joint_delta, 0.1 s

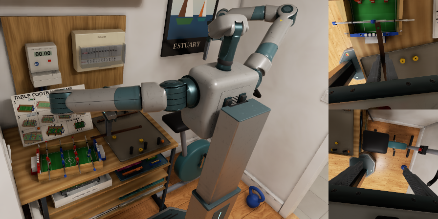R joints -15 130 22 117 127 -75 35, 461 -387 1377, 0 0 -100, 0 -100 0, 128. L joints 72 59 -100 118 70 -72 -32, 479 319 979, -1 -1 -100, 100 -7 -1, 13. Torso joints 916. Base. Camera -569 806 1903, 65 -54 -53, -57 -81 14

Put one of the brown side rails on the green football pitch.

R500501500499500499500500 L518554502413551524333487 B500500500
